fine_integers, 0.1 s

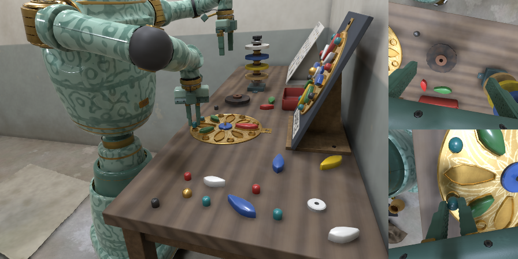R 340 12 37, 0 0 -100, 94 34 0, 16. L 353 359 221, 1 0 -100, 0 100 0, 110. Base. Camera 709 -757 388, -40 82 -41, 91 40 -8
34034,1245,3660,18069,25668,-65,1644,35259,35898,22085,-4,31303,36,11000,0,0,0

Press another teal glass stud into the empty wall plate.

34069,1257,3261,18067,25662,-56,786,35266,35890,22090,-3,31302,37,11000,0,-1,0
